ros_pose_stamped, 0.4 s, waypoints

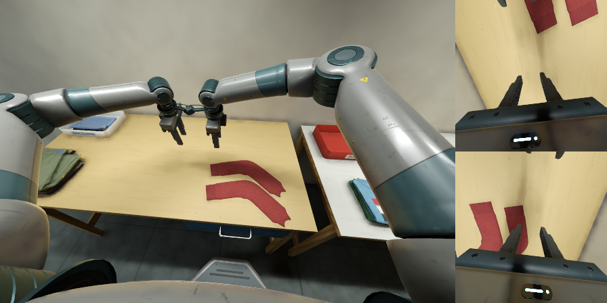R 641 99 976, 18 0 -98, 98 -2 18, 49. L 645 273 976, 18 0 -98, -98 2 -18, 48. Base. Head 5 48. Camera 135 6 1473, 66 6 -75, 9 -100 0
right_pose: {position: {x: 0.6413, y: 0.0991, z: 0.9761}, orientation: {x: 0.711, y: 0.697, z: 0.064, w: 0.063}}
right_gripper: {position: 0.0489}
left_pose: {position: {x: 0.6453, y: 0.2726, z: 0.9761}, orientation: {x: -0.696, y: 0.713, z: -0.062, w: 0.065}}
left_gripper: {position: 0.0484}
base: {forward: 0.0000, left: 0.0000, turn_left: 0.000}
head: {pan: 0.089, tilt: 0.838}

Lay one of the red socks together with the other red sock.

right_pose: {position: {x: 0.6413, y: 0.1006, z: 0.9759}, orientation: {x: 0.709, y: 0.699, z: 0.069, w: 0.067}}
left_pose: {position: {x: 0.6452, y: 0.2739, z: 0.9756}, orientation: {x: -0.695, y: 0.712, z: -0.068, w: 0.067}}
base: {forward: -0.0090, left: -0.0428, turn_left: -0.002}
